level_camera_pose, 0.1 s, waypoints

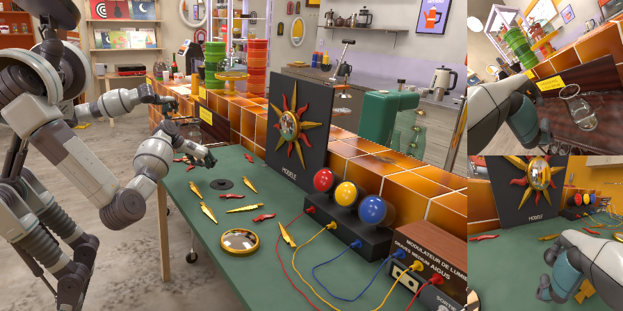R -120 648 1457, 23 90 38, 91 -5 -42, 19, tips 24 31 133, 25 85 135, 9 54 92. L -348 560 1991, 19 93 31, -42 36 -83, 18, tips 24 -31 133, 25 -85 135, 9 -54 93. Base. Camera 707, 1 38 93, 100 -2 0
R470662614523590538591495458019t500500500i500500500m500500500 L413640748519593531458536417018t500500500i500500500m500500500 B500500500

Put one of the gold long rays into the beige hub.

R477661602528590534584494446019i500501500 L413640748519593531459536416018m500500499
